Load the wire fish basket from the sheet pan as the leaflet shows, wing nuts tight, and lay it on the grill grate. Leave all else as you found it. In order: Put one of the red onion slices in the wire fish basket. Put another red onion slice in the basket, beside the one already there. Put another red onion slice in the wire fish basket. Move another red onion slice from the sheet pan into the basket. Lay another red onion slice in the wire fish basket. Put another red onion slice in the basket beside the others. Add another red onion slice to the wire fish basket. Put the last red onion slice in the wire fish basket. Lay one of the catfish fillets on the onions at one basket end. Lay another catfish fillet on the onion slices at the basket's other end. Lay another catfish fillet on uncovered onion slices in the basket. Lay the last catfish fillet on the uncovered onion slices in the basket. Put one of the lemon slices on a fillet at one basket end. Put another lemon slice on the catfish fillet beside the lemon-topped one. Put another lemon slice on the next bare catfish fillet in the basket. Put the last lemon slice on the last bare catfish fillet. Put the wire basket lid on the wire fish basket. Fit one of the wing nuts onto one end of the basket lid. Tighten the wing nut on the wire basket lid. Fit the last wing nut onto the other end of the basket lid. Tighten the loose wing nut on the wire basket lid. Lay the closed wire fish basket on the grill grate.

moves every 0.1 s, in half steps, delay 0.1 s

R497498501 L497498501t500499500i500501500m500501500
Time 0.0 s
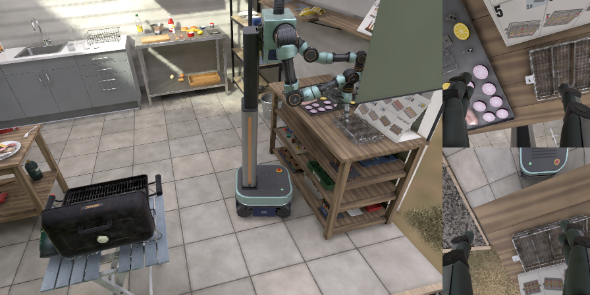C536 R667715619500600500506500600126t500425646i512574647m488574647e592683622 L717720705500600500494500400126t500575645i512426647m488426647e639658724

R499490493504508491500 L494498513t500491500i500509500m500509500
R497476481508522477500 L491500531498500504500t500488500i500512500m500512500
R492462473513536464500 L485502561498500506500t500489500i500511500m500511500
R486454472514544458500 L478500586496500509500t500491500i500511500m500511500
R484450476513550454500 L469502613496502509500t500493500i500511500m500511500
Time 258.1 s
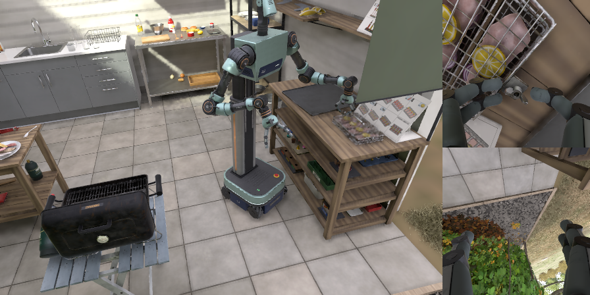C536 R566728578540582458592468524126t500425646i512574647m488574647e473701635 L703757693500600500426500567037t500528629i512473631m488474630e644702746

L500498500498418499500
L500498500498438499500
L497498501500468500500
L497498501500488500500
hold
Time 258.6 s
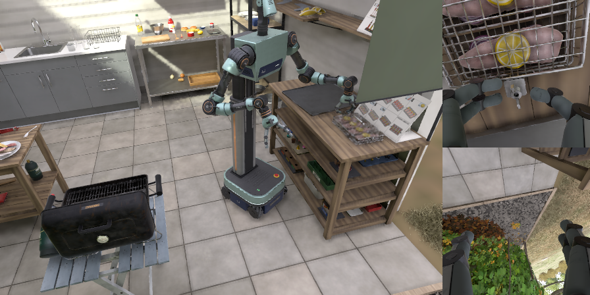C536 R566728578540582458592468524126t500425646i512574647m488574647e473701635 L703757693500600500400500502037t500528629i512473631m488474630e644702747

hold
Lt500496500i500504500m500504500
Lt500495500i500505500m500505500
Li500505500
L499498502t500497500i500505500m500505500
Lt500498500i500505500m500505500
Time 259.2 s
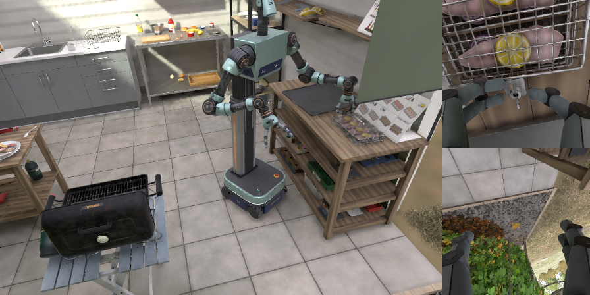C536 R566728578540582458592468524126t500425646i512574647m488574647e473701635 L703757693500600500400500501030t500524630i512477631m488477630e643702747

L499498502500502500500t500498500i500505500m500505500
Lt500497500i500505500m500505500
Lt500496500i500505500m500505500
Lt500496500i500505500m500505500
L497498501500502500500t500496500i500505500m500505500
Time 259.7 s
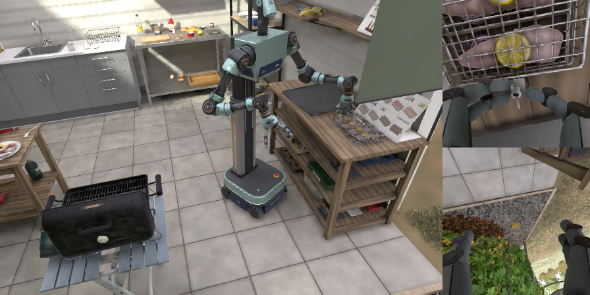C536 R566728578540582458592468524126t500425646i512574647m488574647e473701635 L703757693500600500400500502019t500520630i512484631m488484630e644702747

L497498501500514500500t500496500i500505500m500505501
L497498501500530500500t500496499i500500499m500505500
L497498501500554500500t500496500i500500499m500505500
L497498501500574500500t500500499i500502499m500501500
L499498502500592500500t500498498i500505498m500501499
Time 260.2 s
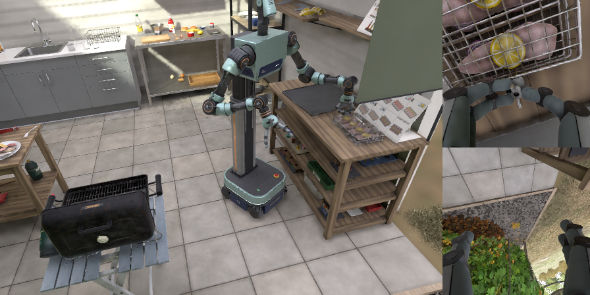C536 R566728578539582458592468524126t500425646i512574647m488574647e473701635 L703757693500600500401500516010t500516630i512486631m488490631e644702747

L499498502500602500500t500496497i500508497m500503498
L499498502500610500500i500507497
L498498504500608500500m500503498
L501498503498610499500t500495497m500503498
L501498503498608499500t500494497m500504498
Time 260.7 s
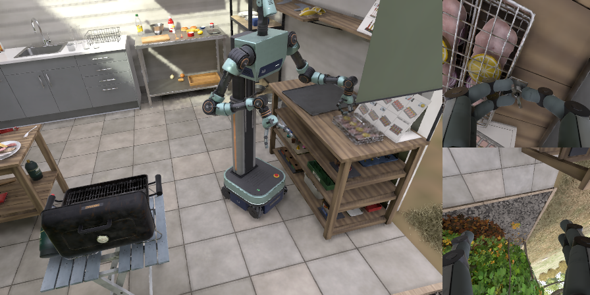C536 R566728578540582458592468524126t500425646i512574647m488574647e473701635 L703757693500600500456500590009t500515629i512488631m488491630e644702746

L501498503501612498500i500506497
L500496500501610498500
L500496500500610500500t500496498i500505498
L500496500500610500500t500497499i500504499m500502499
L500496500500610500500m500501499
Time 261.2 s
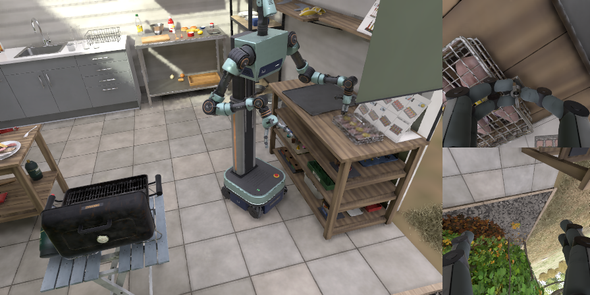C536 R566728578539582458592468524126t500425646i512574647m488574647e473701635 L703757694500600500547500588006t500514629i512489630m488493630e644702747

L500496500500608500500t500495498i500505498m500503499
L500498500500608500500t500496498m500502499
L500498500500610500500t500496498m500503499
L498498499498610499500t500496498i500506498
L498498499498602499500
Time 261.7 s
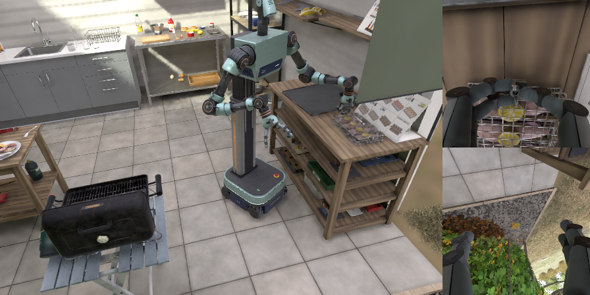C536 R566728578540582458592468524126t500425646i512574647m488574647e473701635 L703757694500600500599500512005t500513629i512489631m488492630e644702746

L500498500500586500500t500495497i500506497m500504498
L500498500501560498500t500494497i500507497
L500498500501534498500m500505498
hold
L500498500500502500500
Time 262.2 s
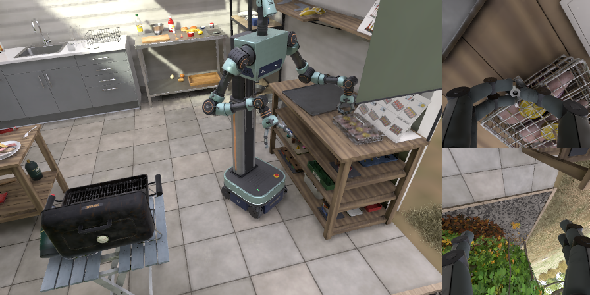C536 R566728578540582458592468524126t500425646i512574647m488574647e474701635 L703757693500600500586500449005t500513629i512489631m488493630e644702746

hold
Lt500496497i500505497m500503498
L500498500500496500500t500499499i500502499m500501499
L500498500500492500500t500501500i500499500m500499500
L500498500500486500500t500502500i500498500m500498500
L500498500500478500500t500503500i500497500m500497500
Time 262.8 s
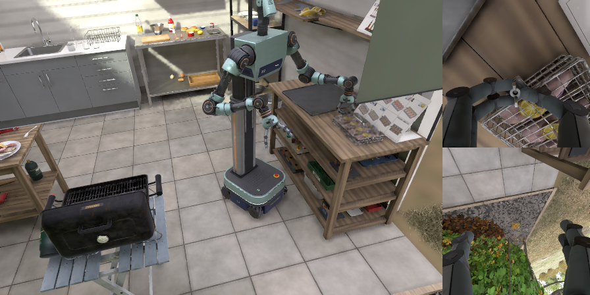C536 R566728578540582458592468524126t500425646i512574647m488574647e474701635 L703757693500600500587500450006t500514629i512489631m488492630e644702746

L500498500500470500500t500505500i500496500m500496500
L499498502500462500500t500511501i500488499m500488499
L499498502500450500500t500511500i500486499m500481499
L499498502500436500500t500509500i500489499
L497498501500418500500m500492501
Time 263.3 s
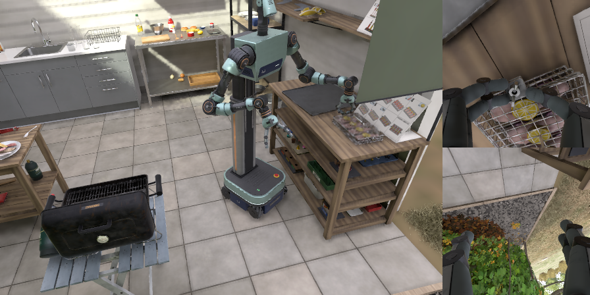C536 R566728578539582458592468524126t500425646i512574647m488574647e473701635 L704757693500600500597500477026t500523630i512479631m488481630e644702746

L497498503498402499500
L497498503498396499500
L498498504500396500500
L499500502499392502500m500501500
L497500501499394502500
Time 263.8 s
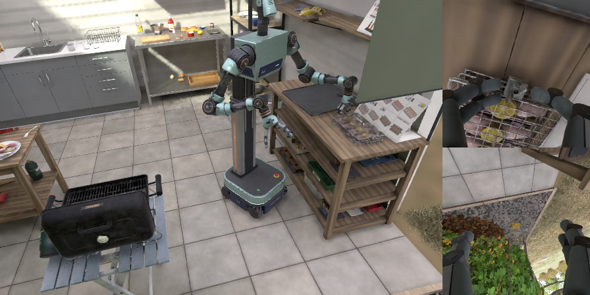C536 R566728578540582458592468524126t500425646i512574647m488574647e473701635 L703757693501600500588500548038t500528629i512473630m488473631e644702747

L497498501500392500500i500501500
L497498501500394500500
L497498501500396500500
L497498501500396500500
L497498501500394500500
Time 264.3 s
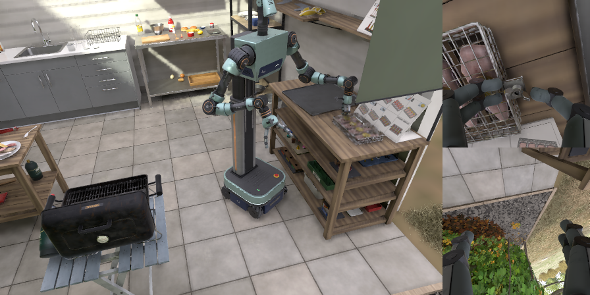C536 R566728578539582458592468524126t500425646i512574647m488574647e473701635 L703757693500600500514500599037t500528630i512474630m488473631e644702747

L497498501500392500500
L497498501500394500500
L497498501500396500500
L499498502500396500500
L499498502500402500500
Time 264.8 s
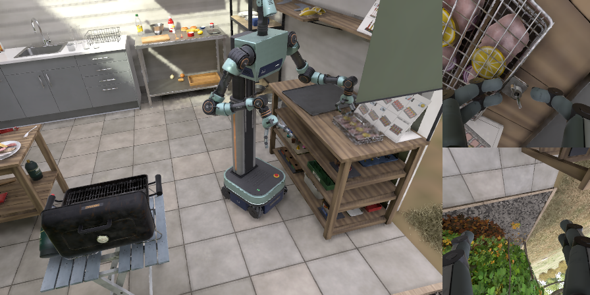C536 R566728578540582458592468524126t500425646i512574647m488574647e473701635 L703757693500600500422500563037t500528630i512474630m488473631e644702746

L500498500498418499500
L498498499498440499500
L497498501500468500500
hold
L499498502500498500500
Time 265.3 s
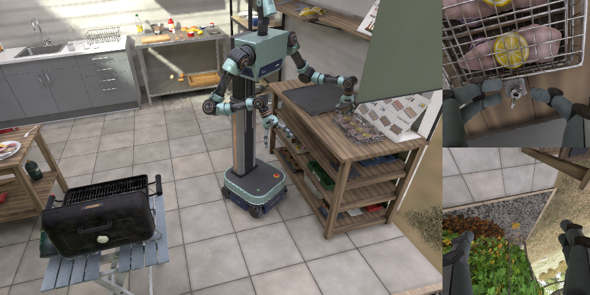C536 R566728578540582458592468524126t500425646i512574647m488574647e473701635 L703757693500600500400500505037t500528630i512474630m488473631e644702747

hold
hold
Lt500496500i500504500m500504500
Lt500495500i500505500m500505500
L497498501500502500500m500505500
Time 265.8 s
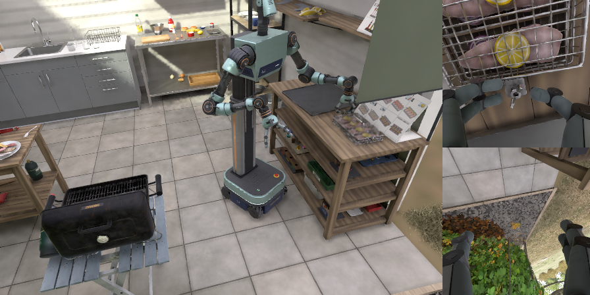C536 R566728578540582458592468524126t500425646i512574647m488574647e473701635 L703757693500600500400500504034t500526630i512475630m488475631e644702747

Lt500497500i500505500m500505500
Lt500498500i500505501m500505500
L500498500t500498500m500505500
Lt500497500i500505500m500505500
Lt500496500i500505500m500505500
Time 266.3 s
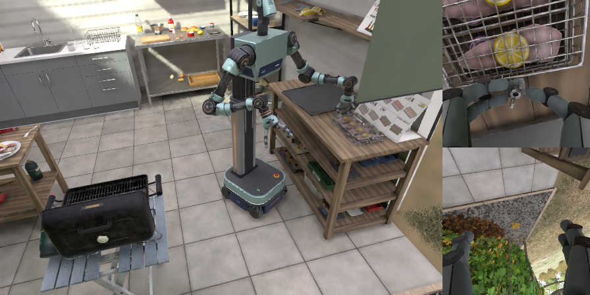C536 R566728578540582458592468524126t500425646i512574647m488574647e473701635 L703757693500600500400500505024t500522630i512482631m488481631e644702746

L499498502500502500500t500496500i500506500m500505500
L499498502500504500500t500496500i500505500m500505500
L499498502500514500500t500496500i500505500m500505500
L497498501500528500500t500496500i500505500m500505500
L497498501500552500500t500496500i500505500m500500499
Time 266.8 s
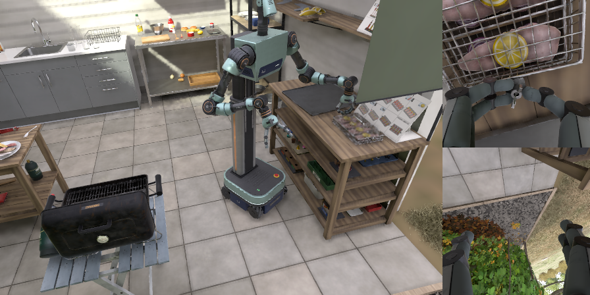C536 R566728578540582458592468524126t500425646i512574647m488574647e473701635 L703757693500600500401500512011t500516630i512489631m488488631e644702746

L497498501498574499500t500500499i500505499
L499498502498592499500t500499499i500501499m500502499
L501498503500602500500t500497497i500502498m500505498
L501498503501606498500t500494497i500504497m500506498
L499498502501606498500t500496498i500503498m500503499
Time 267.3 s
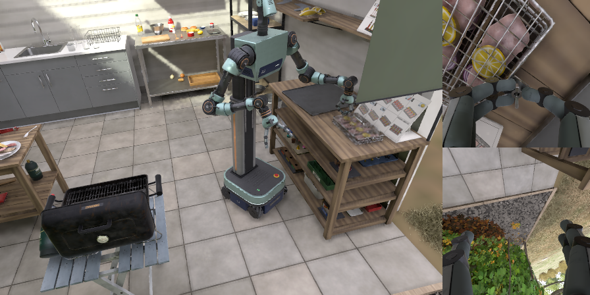C536 R566728578540582458592468524126t500425646i512574647m488574647e473701635 L703757693500600500434500575007t500515630i512492631m488491630e644702747

L501498503500608500500t500496498
L501498503500606500500t500495498i500503498m500503499
L502498501500608500500
L502498501500610500500t500495497i500504497m500504498
L502498501500610500500t500494497
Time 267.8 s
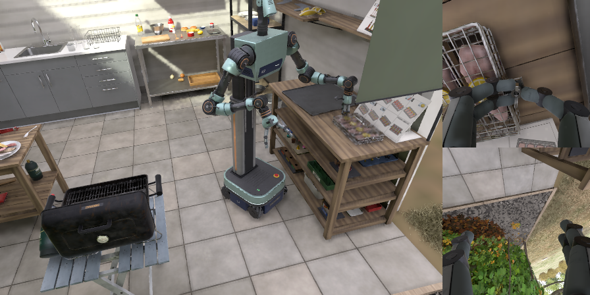C536 R566728578540582458592468524126t500425646i512574647m488574647e473701635 L703757694500600500522500598006t500515629i512492630m488491630e644702747

L502498501500610500500
L501496498500608500500t500493497i500506498m500506498
L501496498500608500500t500494497
L501498498498608499500
L501498498498608499500
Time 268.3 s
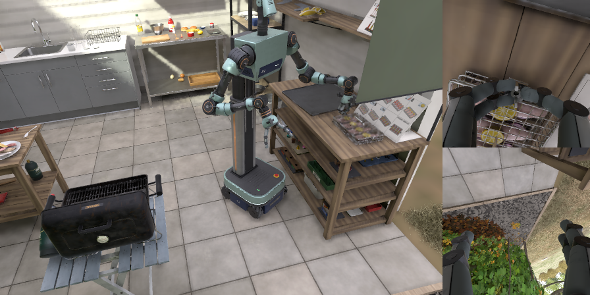C536 R566728578540582458592468524126t500425646i512574647m488574647e474701635 L703757694500600500588500547005t500514630i512492631m488491631e644702746

L501498498500608500500
L499498497501604498500
L500498496499584497500
L500498496498562499500
L499498497500534500500
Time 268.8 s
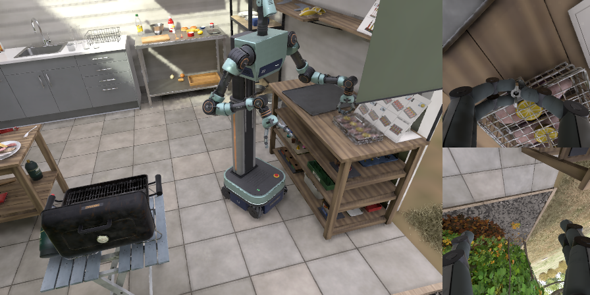C536 R566728578540582458592468524126t500425646i512574647m488574647e474701635 L703757694500600500591500457005t500514630i512492631m488491631e644702746

L499498497500514500500
hold
Li500506497m500506496
Lt500496498i500504498m500505497
L499498497500496500500t500498499i500502499m500502499
L500498496500490500500t500501500i500499500m500499500
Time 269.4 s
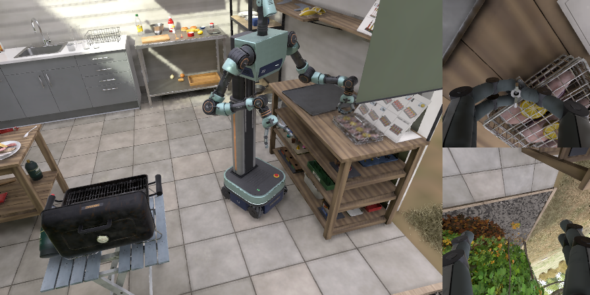C536 R566728578540582458592468524126t500425646i512574647m488574647e474701635 L703757694500600500585500448005t500514630i512492631m488491631e644702746

L500498496500484500500t500502500i500498500m500498500
L499498497498478499500t500504500i500496500m500497500
L499498497498470499500t500505500i500496500m500496500
L499498497500462500500t500511501i500488499m500488499
L499498497500450500500t500513501i500481499m500486499
